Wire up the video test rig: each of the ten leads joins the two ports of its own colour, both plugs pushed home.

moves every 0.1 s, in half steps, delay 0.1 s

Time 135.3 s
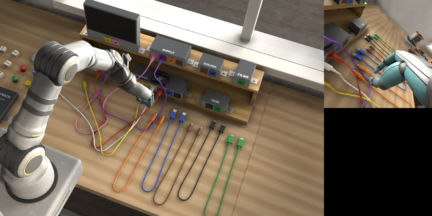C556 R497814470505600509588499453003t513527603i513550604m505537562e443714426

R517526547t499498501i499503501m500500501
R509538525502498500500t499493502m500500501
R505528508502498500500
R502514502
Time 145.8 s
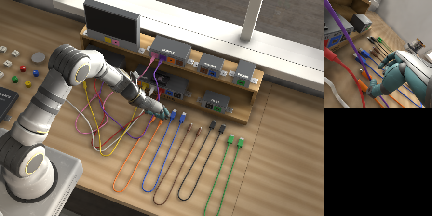C556 R508833465518598503590485458018t514517591i514560592m505536562e447727436

Rt500505498i501492496m500500499
Rt500499500i500499500m500500501
Rt500502500i500499500
Rt501510497i501491497m500500499
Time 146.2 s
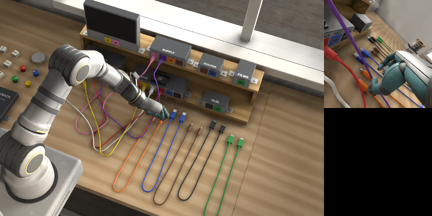C556 R508833465518598503590484458011t514521590i515554590m505536562e447727436

Rt501501500i500501500m500501500
Rt500500501
Ri499506502m500500501
hold
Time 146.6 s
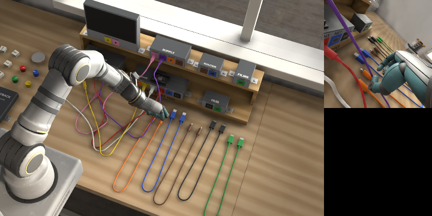C556 R508833465518598503590484458009t515524590i515554590m505537562e447727436

Rt500499500
R500500500
R494504505500504498500
R487510511497510494500
R481518516497514492500
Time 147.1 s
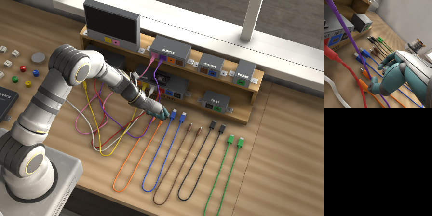C556 R507833465519598503589484458011t514522591i514556591m505536563e447728436

R480524518495516492500
R485528512
R493530507498506498500
R498528500
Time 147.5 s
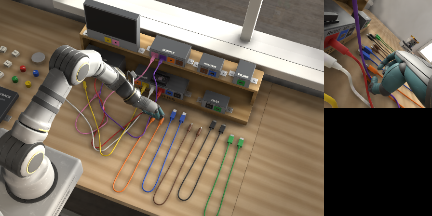C556 R504837468523597499584479451011t514522591i514556591m505536563e446733441

R500524500
R500516500
hold
hold
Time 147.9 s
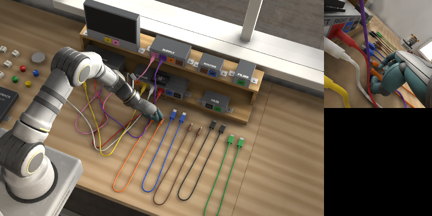C556 R504841468523597498584479450011t515523590i514556591m505536563e446737442

Rt499500501i500499500
Rt500504501i501496500
hold
Ri500495501
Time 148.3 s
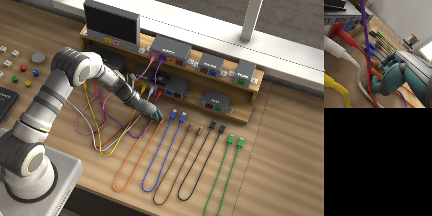C556 R504841469523597498584479450007t515525590i515554591m505536562e446737442

Ri500496501
Ri500495500
Rt500501501i501494500
R502502498t500502501i501494500
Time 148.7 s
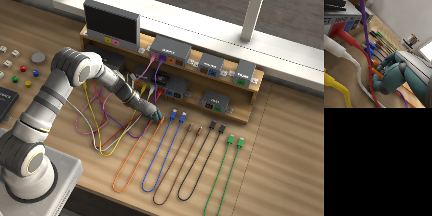C556 R504841469523597498584479450003t515528590i515550592m505536562e446737442

Rt499499500i500498499
Rt500504498i501494496m500500499
Rt500506498i501493496m500500498
R502504498t500507498m500500497
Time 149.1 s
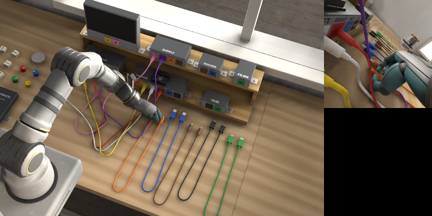C556 R504841468523597498584479450002t515527590i515548592m505536562e446737442

R502506498i501492496
R502508498i502492495m500500498
Rt501508497i502491495m500500498
hold
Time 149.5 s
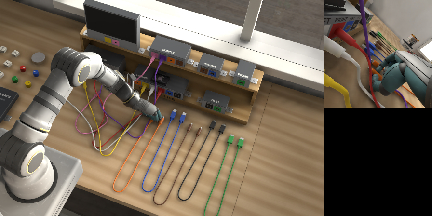C556 R504842468523597498584479450002t515528590i516548592m506536559e446737443

Rt500509496i501490494m500500498
hold
Rt500510496i502489493
R500498498
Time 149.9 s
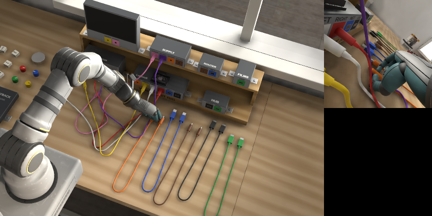C556 R504842468523597498584479450001t515528589i515548592m506537557e446737443

R500480498t501512495i503488492
R494454497e494460482
R481422496500498498500t501513494i502487491m500501499e485436473
R469402493498496496500e472422465
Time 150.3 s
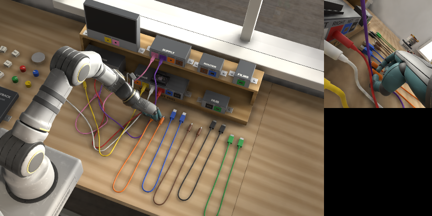C556 R503839468523597498584479450001t515528590i515548592m506536557e446734441

R453394491496494496500t502514493i503485491e460416460
R442396488496494496500e453418454
R430400487496494496500t502516492i503484490m500500499e449422451
R422406488495494494500e449430449
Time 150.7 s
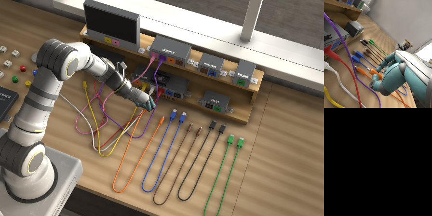C556 R495818466526597498585476453002t515528591i516547593m506537556e437716432

R412414489496494496500t502517490i503484488m500500498
R405424491496494496500
R399434494498494498500t503518489i504483486
R391444499498494500500
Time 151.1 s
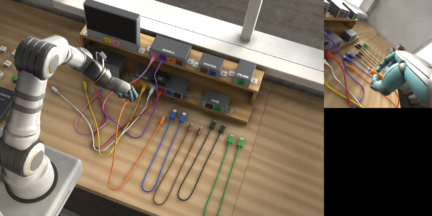C556 R481804465528596497586473457002t515528591i516547593m506537554e430708425

R388454507500494502500t502519489i504482486
R387464517500494502500t502520488m500500499
R391474535502494504500t502520487i504481485
R406490548504492504500
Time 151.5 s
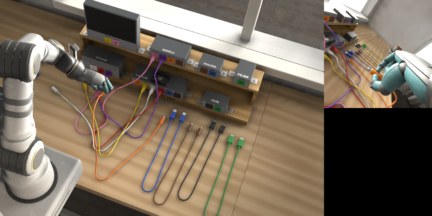C556 R461795465528596499588473461001t515528591i515547593m506537554e422702418

R437510553505492506500
R477532549504494504500
R522554538504496502500
R557570524
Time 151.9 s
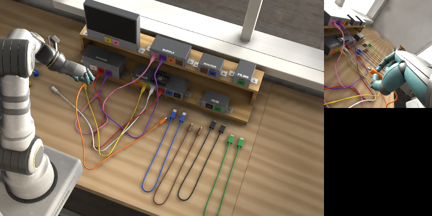C556 R448796474526596502590476464001t515529591i516547593m506537553e420705423

R580578512502498500500
R591580503502498498500
R594580499
R594578497502500498500e542548540
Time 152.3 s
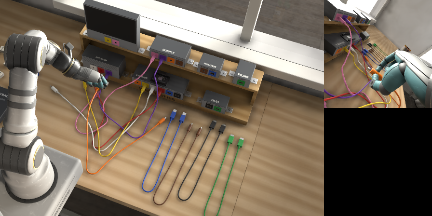C556 R460809478527596504591476465001t515529591i516547593m506537553e424711432

R590574497502500498500
R580568500
R561554504500500498500
R539538506500500498500
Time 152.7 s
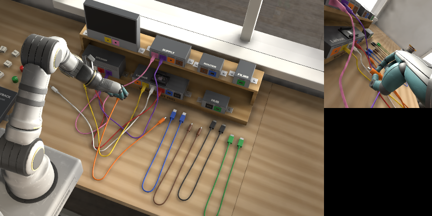C556 R476823477528596504590475465001t515529591i516547593m506537553e431720439

R520520504
hold
hold
hold
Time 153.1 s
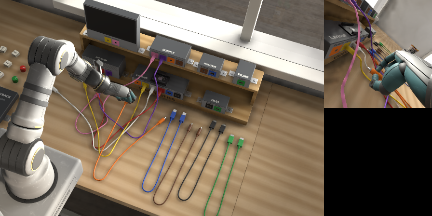C556 R481828478529596504590474465001t515529591i516547593m506537553e433725442

hold
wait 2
R506506516502500502500
R511512529502500504500
R518518542505500506500
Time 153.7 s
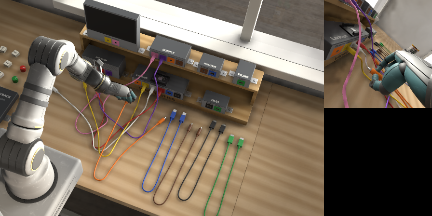C556 R481829480529596505590475465001t515529591i516547593m506537553e433725442

R521520548505502508500
R521516552
R519508550502500504500
R516502541
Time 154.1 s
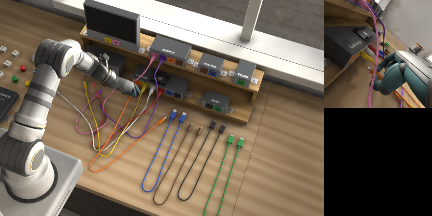C556 R485832488525597506591479463001t515529591i516547593m506537553e436731444

R513500531t502521487i504480485
R508500517
hold
hold
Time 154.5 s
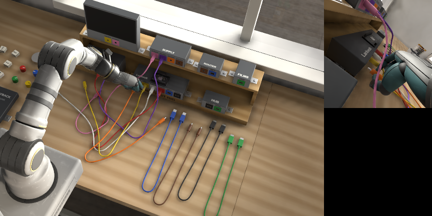C556 R487832494525597507591479464001t515529591i516547593m506537553e437735446

hold
hold
R503498506
R503498510
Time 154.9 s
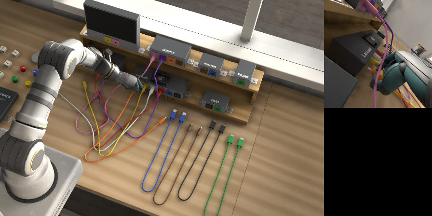C556 R487832494525597507591479464001t515529591i516547593m506537553e437735446

R503498512
R503500512
R505500512
R505500512
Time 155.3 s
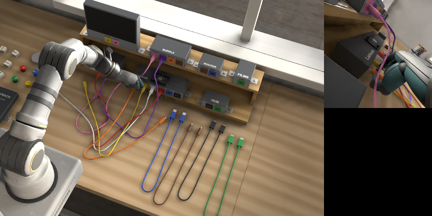C556 R487832496525597507591479464001t515529591i516547593m506537553e437736447

hold
hold
hold
hold
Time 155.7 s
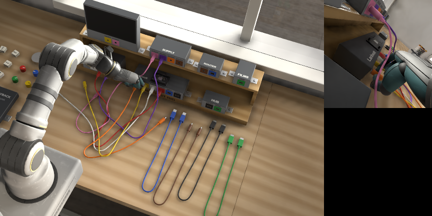C556 R488832497525597507591479464000t513529591i515547593m506537553e437737447

R501500506
R501500508
hold
R501500508
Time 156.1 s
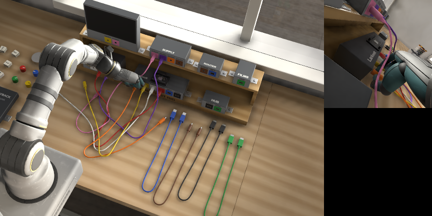C556 R488832497525597507591479463000t513529591i515547593m506537553e437738447

hold
hold
hold
R499500508t505523484i506477481
R497500510t506526481i507475477
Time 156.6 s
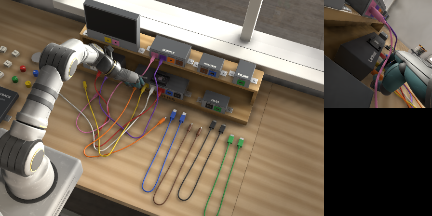C556 R488832497525597507591479463000t513529591i515547593m506537553e437738447

R496500517t506526480
R496502522i507474476
R497502526
R497502528
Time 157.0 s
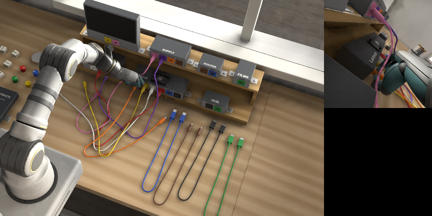C556 R488832498525597506590479463000t512531590i515548593m506537553e437739448

R497502526
hold
hold
hold
R497500508t508528476i508471471
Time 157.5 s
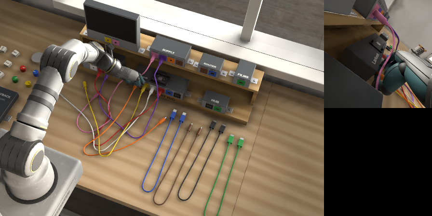C556 R488832499525597506590479463000t511531590i515548593m506537553e437740448

R500498498500500500500t509528476
R500498496t507522485i506476480m500500502
Rt504506495i502492493m500499506
Rt502493500i499506498m500499508
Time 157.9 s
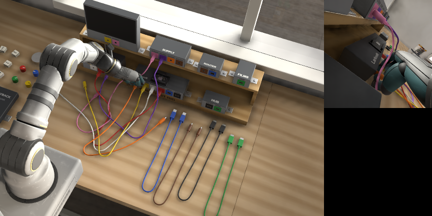C556 R488832499525596507590479462000t512531591i515548593m506537555e437739448

Rt502490501i499509498m500500505
Rt502490502i499509499m500500504
Rt501492500i499505500
Rt501495499i500501500
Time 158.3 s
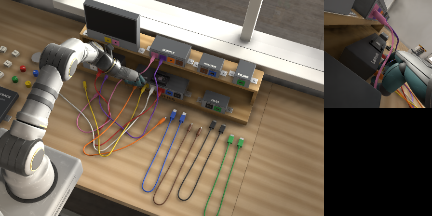C556 R488832499525597507590479463013t514521591i514557591m506536562e437739448

R500498496e508498497
R497488488t501499499
R494476479
R488464463t500501500
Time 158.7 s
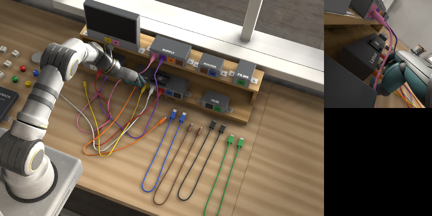C556 R487830497525597507590479463015t515519590i514557591m506536562e438736447

R483458451t500502500
R478458442t499503500
R478462442
R481470448
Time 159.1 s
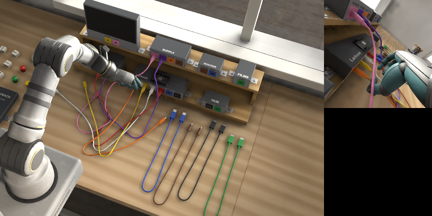C556 R484824489525596507590479463013t515521590i514557591m506536562e436728443

R486478459
R492486477
R497494490
hold
